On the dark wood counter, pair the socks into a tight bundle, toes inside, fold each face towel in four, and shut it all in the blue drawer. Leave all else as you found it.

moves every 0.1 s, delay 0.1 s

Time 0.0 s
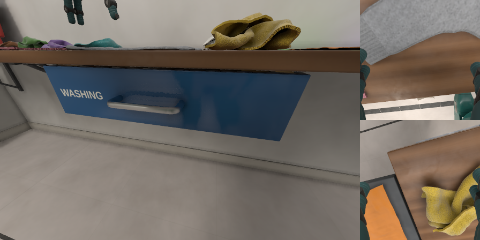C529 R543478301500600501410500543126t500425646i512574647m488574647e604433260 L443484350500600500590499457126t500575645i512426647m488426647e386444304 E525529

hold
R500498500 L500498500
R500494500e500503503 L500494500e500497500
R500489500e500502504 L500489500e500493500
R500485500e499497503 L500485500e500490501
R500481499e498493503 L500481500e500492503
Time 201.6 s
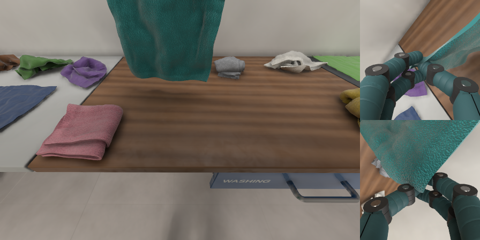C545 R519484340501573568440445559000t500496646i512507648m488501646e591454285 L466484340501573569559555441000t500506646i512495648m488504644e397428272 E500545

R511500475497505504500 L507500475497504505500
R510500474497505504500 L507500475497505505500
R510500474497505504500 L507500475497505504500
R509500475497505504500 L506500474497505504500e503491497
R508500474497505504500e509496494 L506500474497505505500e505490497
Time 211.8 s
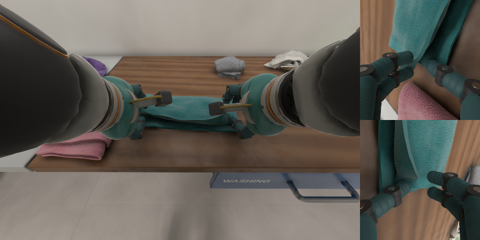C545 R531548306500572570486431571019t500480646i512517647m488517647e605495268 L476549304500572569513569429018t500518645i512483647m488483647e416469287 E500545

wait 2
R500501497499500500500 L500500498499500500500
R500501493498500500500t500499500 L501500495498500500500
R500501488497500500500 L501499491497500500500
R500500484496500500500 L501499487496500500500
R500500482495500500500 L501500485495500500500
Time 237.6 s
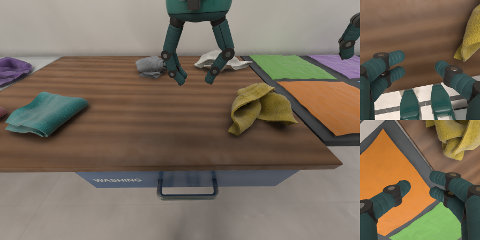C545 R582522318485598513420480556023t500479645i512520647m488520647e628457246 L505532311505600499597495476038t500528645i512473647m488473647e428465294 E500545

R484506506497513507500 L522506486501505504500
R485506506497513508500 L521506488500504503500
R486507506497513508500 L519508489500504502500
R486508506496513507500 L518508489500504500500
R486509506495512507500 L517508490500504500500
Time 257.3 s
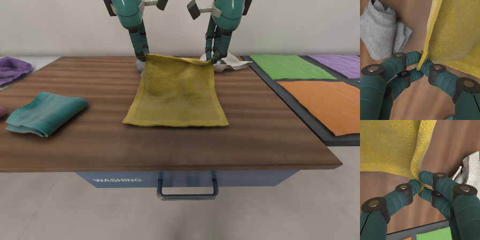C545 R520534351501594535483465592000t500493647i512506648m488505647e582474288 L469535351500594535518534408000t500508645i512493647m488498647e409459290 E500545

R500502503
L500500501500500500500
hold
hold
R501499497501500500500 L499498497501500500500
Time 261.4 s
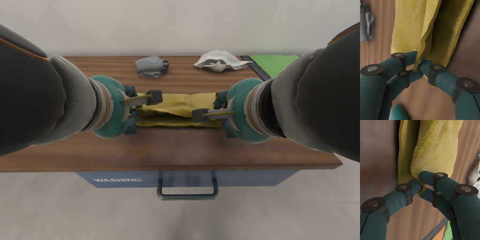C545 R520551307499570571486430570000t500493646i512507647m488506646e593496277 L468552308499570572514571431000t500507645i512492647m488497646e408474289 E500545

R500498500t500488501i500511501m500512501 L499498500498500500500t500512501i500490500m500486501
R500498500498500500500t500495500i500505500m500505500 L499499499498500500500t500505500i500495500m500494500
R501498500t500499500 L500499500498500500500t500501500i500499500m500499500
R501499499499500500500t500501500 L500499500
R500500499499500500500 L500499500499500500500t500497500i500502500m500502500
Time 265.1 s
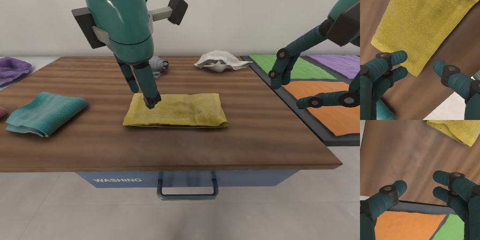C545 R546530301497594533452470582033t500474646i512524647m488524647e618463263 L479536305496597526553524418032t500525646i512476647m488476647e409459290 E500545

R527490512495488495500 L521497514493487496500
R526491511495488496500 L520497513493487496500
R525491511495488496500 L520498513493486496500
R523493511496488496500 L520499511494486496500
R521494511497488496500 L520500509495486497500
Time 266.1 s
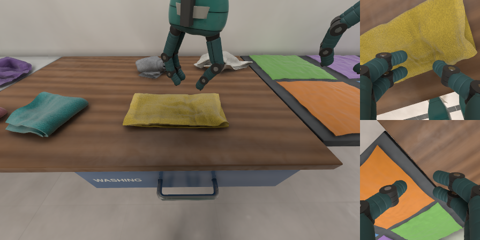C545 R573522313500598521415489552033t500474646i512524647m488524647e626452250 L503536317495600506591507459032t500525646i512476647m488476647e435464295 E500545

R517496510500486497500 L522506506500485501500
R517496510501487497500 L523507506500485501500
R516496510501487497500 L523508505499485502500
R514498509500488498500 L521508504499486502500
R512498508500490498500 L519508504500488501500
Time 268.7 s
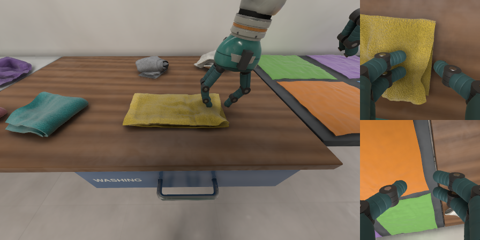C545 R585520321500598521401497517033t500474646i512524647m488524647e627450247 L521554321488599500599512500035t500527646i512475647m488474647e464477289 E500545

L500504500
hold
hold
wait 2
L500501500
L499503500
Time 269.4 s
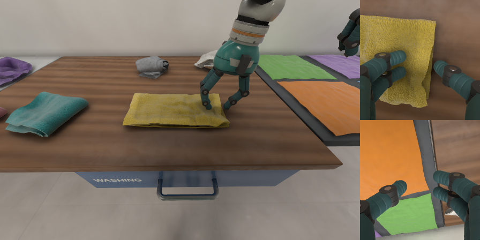C545 R585520321500598521401497517033t500474646i512524647m488524647e627450247 L521555321488599500599512500035t500527646i512475647m488474647e464478288 E500545

L499503500
L500503500
L500503500
hold
Lt500501500
hold
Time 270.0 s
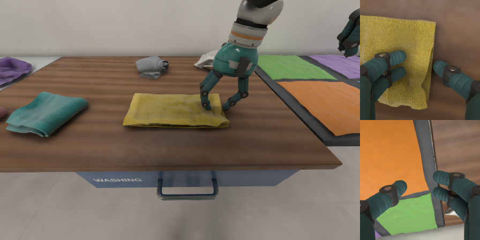C545 R585520321500598521401497517033t500474646i512524647m488524647e627450247 L521556321489599500599511500034t500526645i512475647m488474647e464478288 E500545

hold
L499502500t500496500i500505500m500506500
L498502500
L497502500i500505500
L497501500t500496500i500506500m500506500
L497501500t500496500i500505500m500506500
L497502500t500496500i500505500m500506500
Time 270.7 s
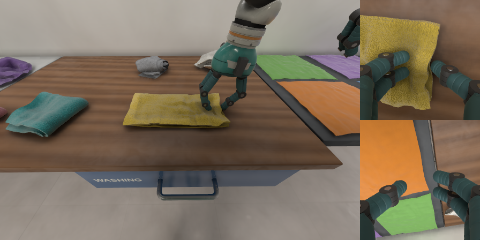C545 R585520321500598521401497517033t500474646i512524647m488524647e627450247 L520556321488599500599512500025t500522645i512479647m488479647e463478289 E500545

L497502500t500495500i500506500m500506500
L497502500t500495500i500505500m500506500
L497502500t500495500i500505500m500506500
L497502500t500495500i500506500m500506500
L497502500t500495500m500506500
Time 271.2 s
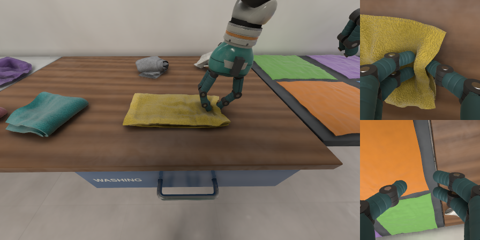C545 R585520321500598521401497517033t500474646i512524647m488524647e627450247 L519556321488599500599512500013t500516645i512486647m488486647e461478289 E500545

L497502500t500495500i500505500m500506499
L498502500t500495500i500506500m500506500
L497502500t500498499m500507499
Li500506500m500502500
Li500507499m500501499
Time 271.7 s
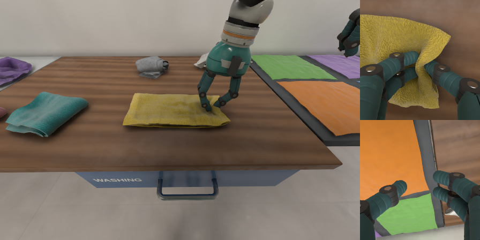C545 R585520321500598521401497517033t500474646i512524647m488524647e627450247 L517556321488599500599512500006t500515647i512491647m488491648e459477290 E500545

Li500507499
Lt500492497i500505497m500505498
Lt500487495i500508496m500509497
Lt500483493i500511494m500512495
hold
Lm500509496
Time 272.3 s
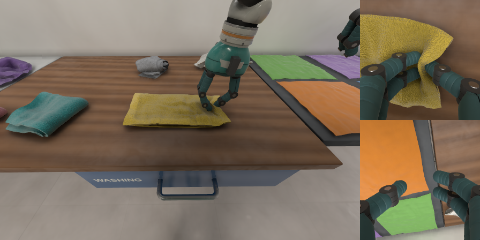C545 R585520321500598521401497517033t500474646i512524647m488524647e627450247 L517556321488599500599512500002t500514646i512493647m488495646e459477290 E500545

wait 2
L499498500500500499500
L499495500500500498500
L498491501500500496500
L497487500500500495500
L495483500500500493500
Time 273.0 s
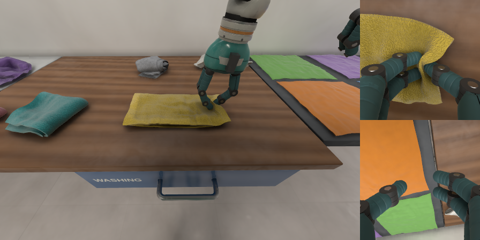C545 R585519321500598521401497517033t500474646i512524647m488524647e627450247 L516553321493600500600507500000t500512646i512495646m488496646e454475292 E500545

L494482500500500492500
L492482501499500491500
L492484500499500491500
L491484500500500491500
L489485500500500492500
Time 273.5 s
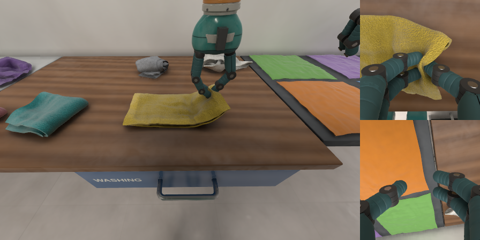C545 R585519321500598521401497517033t500474646i512524647m488524647e627450247 L514544321507600500600493500000t500512646i512495646m488496645e441472294 E500545

L487486500500500492500
L485488500500500492500
L485489501500500492500
L486491501499500493500
L488492500499500494500
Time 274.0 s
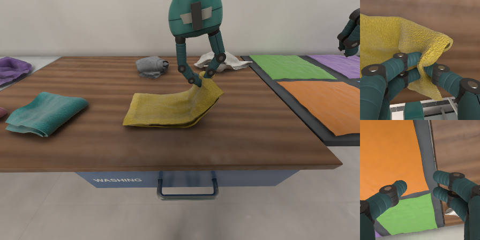C545 R585519321500598521401497517033t500474646i512524647m488524647e627450247 L506536321523597500597477500000t500513646i512496645m488496645e423471293 E500545

L490494500500500496500
L493496500500500497500
L495498500500500498500
hold
hold
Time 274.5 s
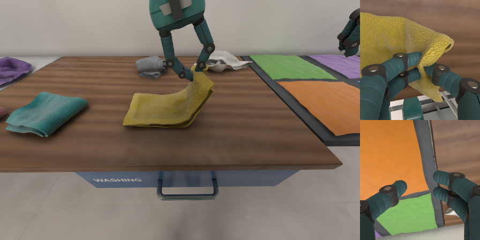C545 R585520321500598521401497517033t500474646i512524647m488524647e627450247 L502534321529596500596471500000t500513646i512496645m488496645e416471292 E500545

hold
hold
L496499500500500498500
L493498501500500497500
L488497501500500495500
L485496500500500493500
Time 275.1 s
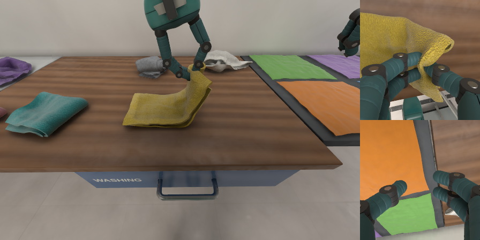C545 R585520321500598521401497517033t500474646i512524647m488524647e627450247 L500533321532595500595468500000t500513646i512496645m488496645e412472291 E500545

L480497501500500492500
L478498501500500491500
L477499501499500490500
L477500501499500490500
L477502501500500490500
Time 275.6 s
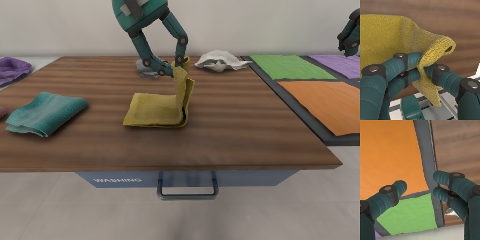C545 R585520321500598521401497517033t500474646i512524647m488524647e627450247 L490531322546589500589454501000t500513646i512496645m488497645e399475285 E500545

L477504501500500490500
L477508500500501490500
L478510500500501490500
L479512501500500490500
L481514501500500490500
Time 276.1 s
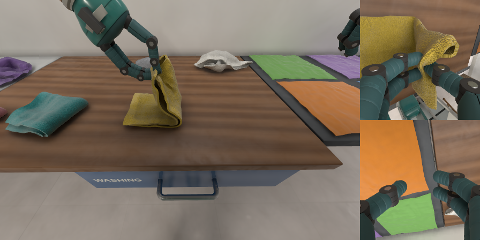C545 R585520321500598521401497517033t500474646i512524647m488524647e627450247 L477535322563578500578437500000t500513646i512496645m488497645e384483273 E500545

L483516500500500490500
L484517500500500490500
L485518500500500490500
L487519500500500491500
L489518500500500493500
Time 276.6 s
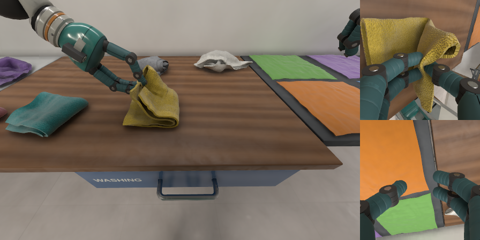C545 R585520321500598521401497517033t500474646i512524647m488524647e627450247 L469542322575566500566425500000t500513646i512496645m488497645e379491265 E500545

L492516500500500495500
L494514500
L495511500500500499500
L496508500
L498505500
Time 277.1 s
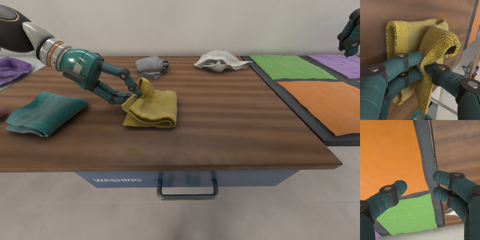C545 R585520321500598521401497517033t500474646i512524647m488524647e627450247 L465550323580560500560420500000t500513646i512496645m488497645e379498261 E500545

L499503500
hold
hold
hold
L500499500t500488494i500506498m500505498
L500498500t500496497i500496500m500495500
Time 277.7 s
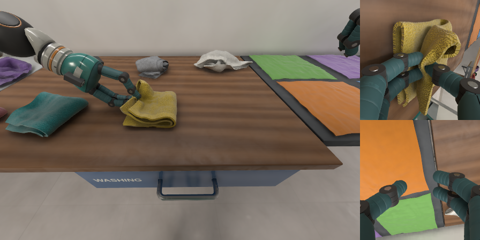C545 R585520321500598521401497517033t500474646i512524647m488524647e627450247 L464552323580560500560420500000t500513646i512496645m488497645e379499261 E500545

L500497500500500501500t500506499i500486501m500485501
L500497499t500509500i500483502m500482502
L499498500500500501500t500510500i500484501m500483502
L499498500500500501500t500506500i500491500m500492501
L499498500500500501500t500502500i500497500
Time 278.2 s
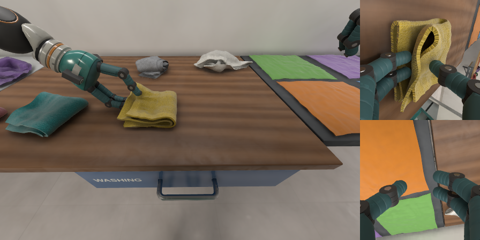C545 R585520321500598521401497517033t500474646i512524647m488524647e627450247 L464551323579561500561421500025t500522645i512480647m488480647e379498261 E500545

L499498500500500501500
L499498500500500501500
L500497500500500501500
L500498500500500501500
hold
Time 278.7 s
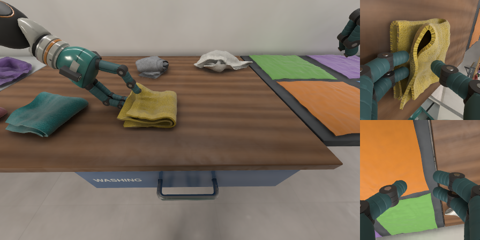C545 R585520321500598521401497517033t500474646i512524647m488524647e627450247 L464549323578563500563422500027t500523645i512478647m488478647e378496261 E500545

hold
L497500500500500501500
L493500500
L489499500500500502500
L485498500500500504500
L484496500500500505500
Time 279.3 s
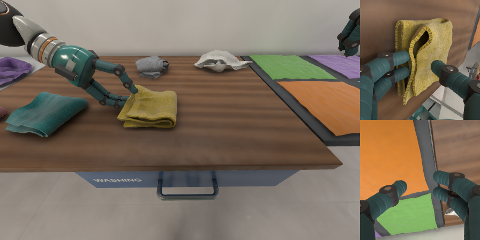C545 R585520321500598521401497517033t500474646i512524647m488524647e627450247 L461549322577564500564423500027t500523645i512478647m488478647e377495261 E500545

L486495499499500506500
L489493500500500509500
L493489501500500512500
L496486500500500514500
L498484500500501515500
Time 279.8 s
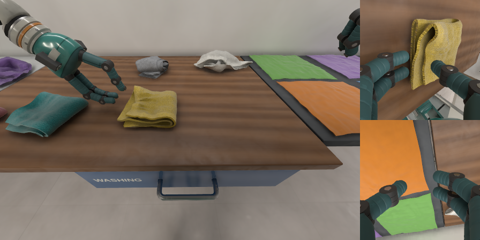C545 R585520321500598521401497517033t500474646i512524647m488524647e627450247 L454546322566575500575434501027t500523645i512478647m488478647e375487262 E500545

L498483501500500514500
L500484501500500513500e506477513
L502485502500500512500
L504484504500500512500
L506485506499500511500
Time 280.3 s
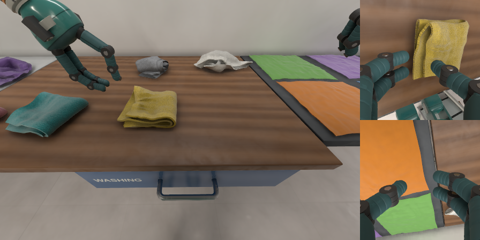C545 R585520321500598521401497517033t500474646i512524647m488524647e627450247 L453538323545589500589455500027t500523645i512478647m488478647e377475268 E500545

L509485509500500510500
L511486511500500510500
L512486511500500510500
L512487511500500510500
L512489511500500509500
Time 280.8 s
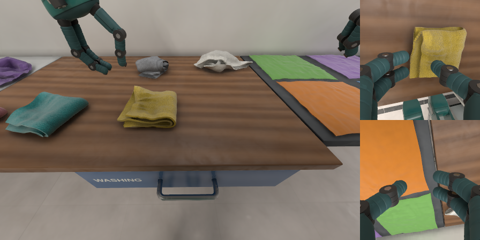C545 R585520321500598521401497517033t500474646i512524647m488524647e627450247 L458530328527596500596473500027t500523645i512478647m488478647e387469278 E500545

L511491510500500507500
L509492509500500505500
L507494506500500504500
L505496504
L502498502500500501500
